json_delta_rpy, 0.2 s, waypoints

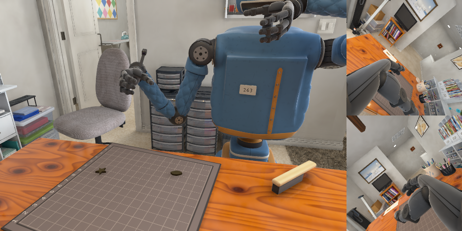R 396 -421 252, 60 78 -15, 80 -59 12, 53, tips 17 12 124, 27 82 125, 6 83 125, -16 82 121. L 382 -74 445, 28 -94 -19, -89 -33 32, 96, tips 17 13 122, 29 -106 123, 6 -107 125, -18 -107 121. Camera 1127 -145 443, -90 -21 -37, -22 98 -1

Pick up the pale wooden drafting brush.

{"right": {"position": {"x": 19.6, "y": 41.6, "z": -3.8}, "rotation": {"roll": -7.3, "pitch": -1.5, "yaw": 5.1}, "grip": 0.51, "thumb": {"thumb_x": 0.0, "thumb_y": 2.0, "thumb_z": 0.0}, "index": {"index_x": 0.0, "index_y": -4.0, "index_z": 0.0}, "middle": {"middle_x": 0.0, "middle_y": -5.0, "middle_z": 0.0}, "ring": {"ring_x": 0.0, "ring_y": -4.0, "ring_z": 0.0}}, "left": {"position": {"x": -0.3, "y": -0.1, "z": 0.2}, "rotation": {"roll": -0.1, "pitch": -0.1, "yaw": 0.0}}}
